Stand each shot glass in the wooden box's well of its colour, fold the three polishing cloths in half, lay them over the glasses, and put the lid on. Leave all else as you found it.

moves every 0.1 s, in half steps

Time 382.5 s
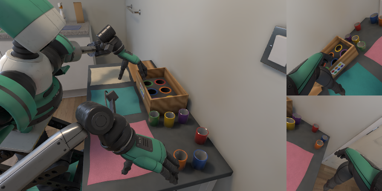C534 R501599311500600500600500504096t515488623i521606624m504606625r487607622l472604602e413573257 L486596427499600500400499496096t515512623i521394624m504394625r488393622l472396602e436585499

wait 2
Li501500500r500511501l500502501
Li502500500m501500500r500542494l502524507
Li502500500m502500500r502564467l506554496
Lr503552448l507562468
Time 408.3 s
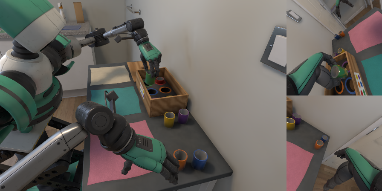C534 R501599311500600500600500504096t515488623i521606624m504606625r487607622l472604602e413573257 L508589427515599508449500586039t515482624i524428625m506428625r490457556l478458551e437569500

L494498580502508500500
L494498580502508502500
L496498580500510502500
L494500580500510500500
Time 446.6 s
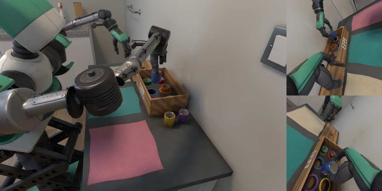C534 R514589431513599500496501600039t515518624i524571625m506572625r490542556l478542551e472555335 L469587482505600508420500560054t515488624i524419625m506419625r490459566l479460559e371564508

R484518539
R491524524502498498500
R493528516
R495536510
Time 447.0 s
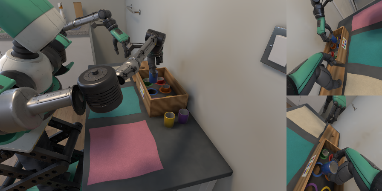C534 R511594438514599501495500600039t515518624i524571625m506572625r490542556l478542551e471557340 L470587482505600508420500560054t515488624i524419625m506419625r490459566l479460559e371564508

R498540504
R500544500
R500542500e502514496
R498536500
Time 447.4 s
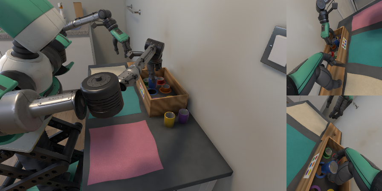C534 R511603439514599501495500600039t515518624i524571625m506572625r490542556l478542551e472561339 L470587482505600508420500560054t515488624i524419625m506419625r490459566l479460559e371564508

R498524500
R500516498
hold
hold
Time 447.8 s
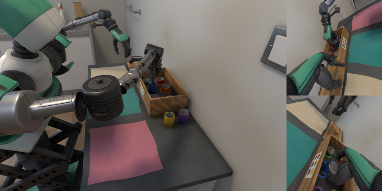C534 R511607438514599501495500600039t515518624i524571625m506572625r490542556l478542551e472563339 L470587482505600508420500560054t515488624i524419625m506419625r490459566l479460559e371564508

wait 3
R498498500
R498496500
hold
hold
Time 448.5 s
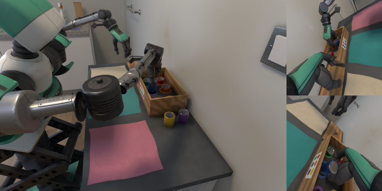C534 R511607438514599501495500600039t515518624i524571625m506572625r490542556l478542551e472563339 L470587482505600508420500560054t515488624i524419625m506419625r490459566l479460559e371564508

hold
R498502500
R498504498
R498508498
R498512498
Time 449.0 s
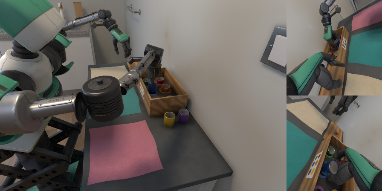C534 R511608438514599501495500600039t515518624i524571625m506572625r490542556l478542551e472563338 L470587482505600508420500560054t515488624i524419625m506419625r490459566l479460559e371564508

R498518500
R498518500
R498518500498500500500
R500520498
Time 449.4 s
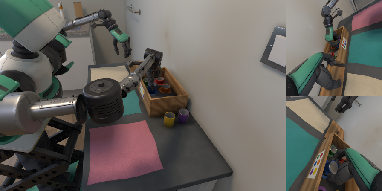C534 R511612438514599500495501600039t515518624i524571625m506572625r490542556l478542551e473565338 L470587482505600508420500560054t515488624i524419625m506419625r490459566l479460559e371564508

R500520498
R500520500
R500518500
R500516500
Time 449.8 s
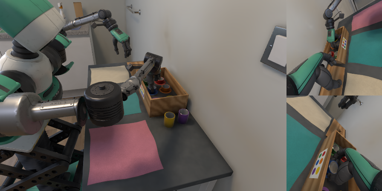C534 R511616438514599500495501600039t515518624i524571625m506572625r490542556l478542551e473567338 L470587482505600508420500560054t515488624i524419625m506419625r490459566l479460559e371564508

R498510500
R498506500
hold
hold
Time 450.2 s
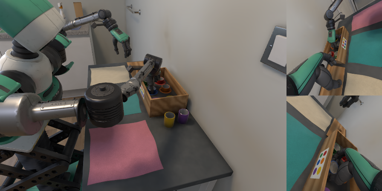C534 R511618438514599500495501600039t515518624i524571625m506572625r490542556l478542551e473568338 L470587482505600508420500560054t515488624i524419625m506419625r490459566l479460559e371564508

Rt501513498i499494499m500494499
Rt500504500i500498500m500498500
Rt500499500i500501500m500501500
Rt500499500i500501500m500501500
Rt500499500i500502500m500502500
Rt500498500i500503500m500502500
R500500500t500495500i500507500m500506500r500499502l500499501
Ri500507500m500507500r500497503
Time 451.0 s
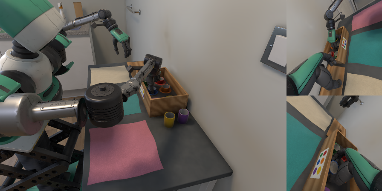C534 R511618438514599500495501600047t515514624i524576625m506576625r490542556l478542551e473568338 L470587482505600508420500560054t515488624i524419625m506419625r490459566l479460559e371564508

Rt500498500m500505500r500498506l501498505
Rl501499503
Rl501499506
Rr500500502
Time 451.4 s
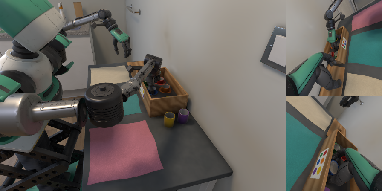C534 R511618438514599500495501600054t515512624i524581625m506581625r490540562l479540555e473568338 L470587482505600508420500560054t515488624i524419625m506419625r490459566l479460559e371564508

Rr500500502l500499504
Rr500500502l500500502
Rr500500502
Rt500498500i500502500m500502500r500500502
R500492500
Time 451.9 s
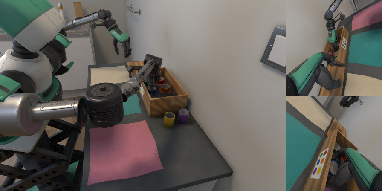C534 R511618438514599500495501600055t515512624i524582625m506582625r490540565l478539559e473568338 L470587482505600508420500560054t515488624i524419625m506419625r490459566l479460559e371564508

R500484500t500499500e500486500
R500472500e500480500
R498462500e500480502
R498452498e498480500
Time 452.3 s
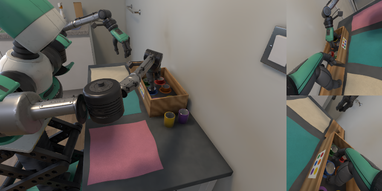C534 R511613438514599500495501600057t515511624i524582625m506583625r490540566l478539560e473565338 L470587482505600508420500560054t515488624i524419625m506419625r490459566l479460559e371564508

R498448498e498476500
R496440498e496472500
R496434496e496470498
R501434486500504498500e497468488
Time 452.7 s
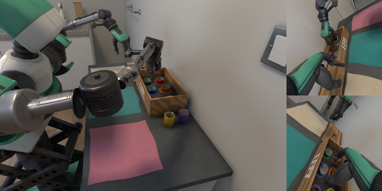C534 R510600438514599500495501600057t515511624i524582625m506583625r490540566l478539560e472559338 L470587482506600508420500560054t515488624i524419625m506419625r490459566l479460559e371564508

R506452470500508498500e499476474
R513468453500512496500e498476454
R519486437498516494500
R522498427498520492500
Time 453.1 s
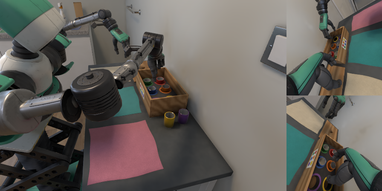C534 R513593429517598499503501600057t515511624i524582625m506583625r490540566l478539560e472554329 L470587482506600508420500560054t515488624i524419625m506419625r490459566l479460559e371564508

R524504425498520492500
R526504425498520492500
R526502423498520492500e487486437
R524502423498522492500
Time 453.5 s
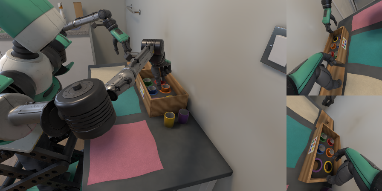C534 R519594411524597494520501598057t515511624i524582625m506583625r490540566l478539560e470552315 L470587482505600508420500560054t515488624i524419625m506419625r490459566l479460559e371564508

R524502425497522490500
R524502425497520490500
R526504425498520492500
R524508433498518494500e480494455
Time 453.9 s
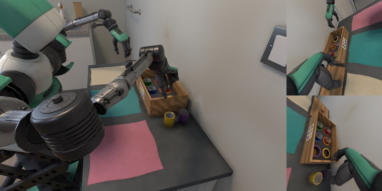C534 R524595395529595489535500594057t515511624i524582625m506583625r490540566l478539560e466551303 L470587482505600508420500560054t515488624i524419625m506419625r490459566l479460559e371564508

R519512443498516494500
R512518461498512496500
R507528474498506498500
R505534486498502498500
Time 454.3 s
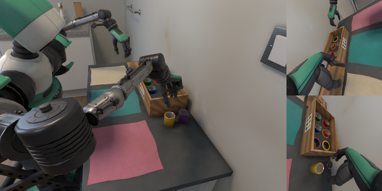C534 R527599387531594486541500591057t515511624i524582625m506583625r490540566l478539560e464552297 L469587482505600508420500560054t515488624i524419625m506419625r490459566l479460559e371564508

R502538492500502498500
R500542498
R500542500
R500532500
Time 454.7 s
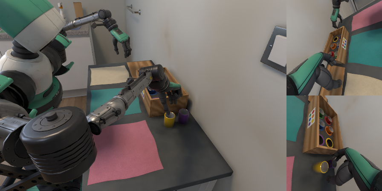C534 R527608386531594486542500591057t515511624i524582625m506583625r490540566l478539560e464555296 L470587482505600508420500560054t515488624i524419625m506419625r490459566l479460559e371564508

R498520502
R498508500
hold
hold
R500500500
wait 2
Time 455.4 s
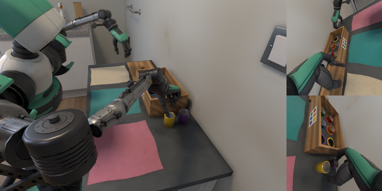C534 R527610386531594486542500591057t515511624i524582625m506583625r490540566l478539560e464557296 L470587482505600508420500560054t515488624i524419625m506419625r490459566l479460559e371564508

R500502500
R500506500e500494502
R498514502
R498520502498500500500
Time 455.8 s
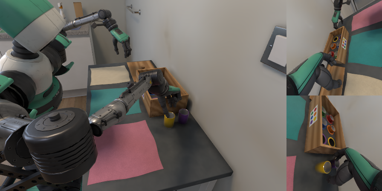C534 R527611387531594486542500591057t515511624i524582625m506583625r490540566l478539560e464556296 L470587482505600508420500560054t515488624i524419625m506419625r490459566l479460559e371564508

R498528502
R500530500
R500528500
R500524500
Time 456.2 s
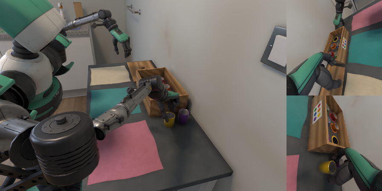C534 R527618387531594485542501591057t515511624i524582625m506583625r490540566l478539560e465559297 L470587482505600508420500560054t515488624i524419625m506419625r490459566l479460559e371564508

R500516500
R500510500
hold
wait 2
Rt500505500i500495500m500495500
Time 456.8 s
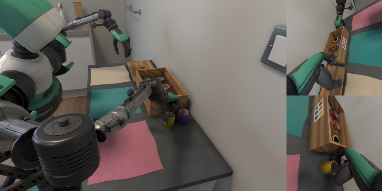C534 R527620387531594485542500591057t515511624i524582625m506583625r490540566l478539560e465560297 L470587482505600508420500560054t515488624i524419625m506419625r490459566l479460559e371564508

hold
Rt500505500i500495500m500495500
Rt500504500i500495500m500495500
Rt500504500i500495500m500495500
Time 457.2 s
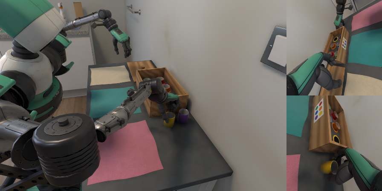C534 R527620387531594485542500591047t515516624i524577625m506578625r490540566l478539560e465560297 L470587482505600508420500560054t515488624i524419625m506419625r490459566l479460559e371564508

Rt500504500i500495500m500495500
Rt499500500i500495500m500495500
Ri499500500m500499500
Rt500507499i499498500m500497499
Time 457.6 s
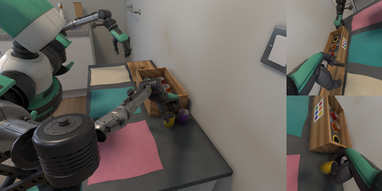C534 R527620387531594485542500591042t515516625i524572626m506573626r490540566l478539560e465560297 L470587482505600508420500560054t515488624i524419625m506419625r490459566l479460559e371564508

Rt502516498i499496499m500495498r500500497l500500497
Rt502520496i499492498m500492497l501500497
Rt502517496r500500497
Rt501518496i499490498m500490497r500500497l501501498
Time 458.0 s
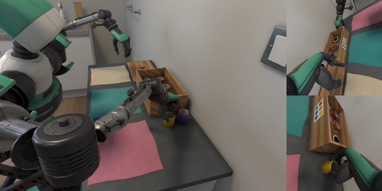C534 R527620387531594485542500591039t515519624i524572625m506573625r490540563l479539557e465560297 L470587482505600508420500560054t515488624i524419625m506419625r490459566l479460559e371564508

Rl501500498
Rr500500497l500500498
Rr500500497l500500498
hold
R500496500r500501498l500501498
R500490500
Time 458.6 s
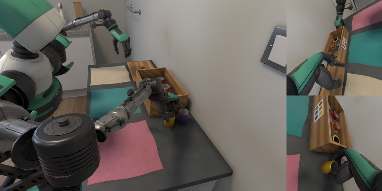C534 R527620387531594485542500591038t516519624i524572625m506573625r490540558l479540553e465560297 L470587482505600508420500560054t515488624i524419625m506419625r490459566l479460559e371564508

R500480500
R498468500r500501499l500501498
R498456500500498500500
R500450498e494476498
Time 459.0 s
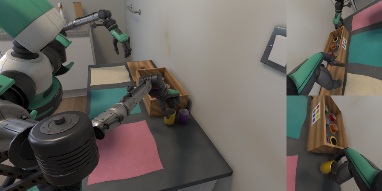C534 R527614387531594485541500591038t516519624i524572625m506573625r490541557l478542551e465558297 L470587482505600508420500560054t515488624i524419625m506419625r490459566l479460559e371564508

R500442498500496500500r499501499e492474496
R500432498500492500500e492476496
R500426498500490500500e494476500
R502428502500488500500
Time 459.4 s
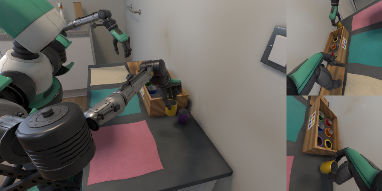C534 R527601386532594487537500593038t516519624i524572625m506573625r490542556l478542551e463553296 L470587482505600508420500560054t515488624i524419625m506419625r490459566l479460559e371564508

R501438510500486500500
R503450520500482500500
R506466530500478500500
R508480540500476500500
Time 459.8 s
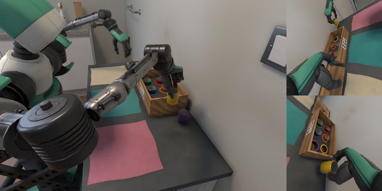C534 R528590390533594491525500597038t516519624i524572625m506573625r490542556l478542551e465551299 L469587482505600508420500560054t515488624i524419625m506419625r490459566l479460559e371564508

R509490551500474500500
R511494555500472500500
R511500557500472500500e519510555
R511500557502472500500
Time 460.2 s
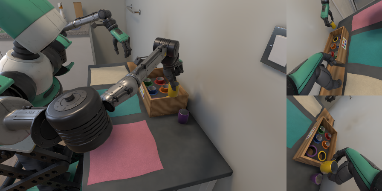C534 R530589402534594498505501600038t516519624i524572625m506573625r490542556l478542551e469554310 L470587482505600508420500560054t515488624i524419625m506419625r490459566l479460559e371564508

R511498557500470500500
R511500557500470500500
R509502553500472498500
R508508546500476498500
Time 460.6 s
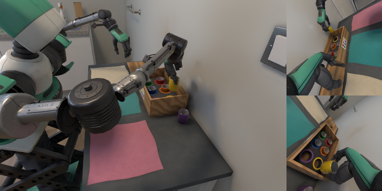C534 R533589414533594505484501599038t516519624i524572625m506573625r490542556l478542551e472557324 L470587482505600508420500560054t515488624i524419625m506419625r490459566l479460559e371564508

R506512536500482498500
R505520524500488500500
R503524514502492500500
R502530508
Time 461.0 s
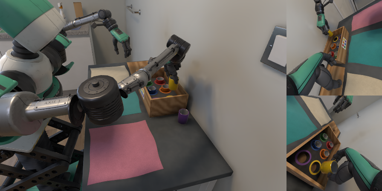C534 R534593420533594509474500596038t516519624i524572625m506573625r490542556l478542551e473560332 L470587482505600508420500560054t515488624i524419625m506419625r490459566l479460559e371564508

R502536506500496498500
R500540504e502512500
R500542502
R500540498
